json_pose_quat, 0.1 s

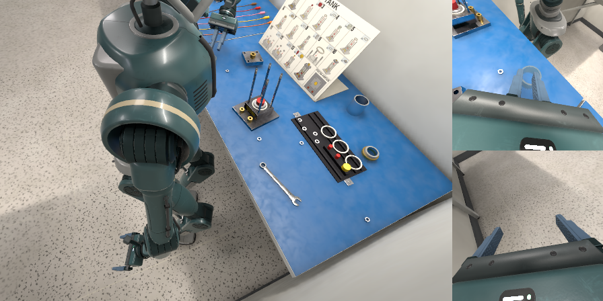R -183 -311 478, -82 -1 -57, -1 100 0, 110. L 155 400 976, -27 -78 -57, -94 34 -2, 20. Base. Camera 165 -491 1568, 6 55 -84, 100 2 9
{"right": {"position": [-0.183, -0.311, 0.478], "rotation": [0.461, 0.005, -0.887, 0.003], "gripper": 0.110}, "left": {"position": [0.155, 0.400, 0.976], "rotation": [0.376, 0.506, -0.727, 0.274], "gripper": 0.020}, "base": [0.000, 0.000, 0.000]}

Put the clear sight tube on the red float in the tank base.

{"left": {"position": [0.144, 0.408, 0.972], "rotation": [0.374, 0.508, -0.728, 0.269]}}
